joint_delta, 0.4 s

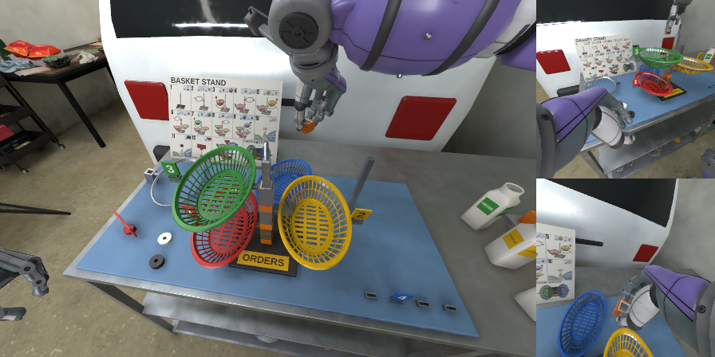R joints 140 33 -96 104 72 -103 122, 558 -131 1074, 13 11 -99, 59 -81 -1, 22, tips 15 28 124, 24 65 125, 7 64 125, -10 43 56. L joints 103 115 -89 124 131 -47 -23, 309 333 947, -17 -47 -87, -94 34 0, 15, tips 15 -32 125, 24 -61 125, 7 -62 125, -10 -40 66. Torso joints 394. Base. Head -6 44. Camera 180 -9 1278, 72 -8 -69, -11 -99 0

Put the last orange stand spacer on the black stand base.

R547514541590554532419485t502519494i499491497m499490496r500500500 L501501503501500498502499t500500500i500500500m500501500r500500500 T498 B500500500 E499500
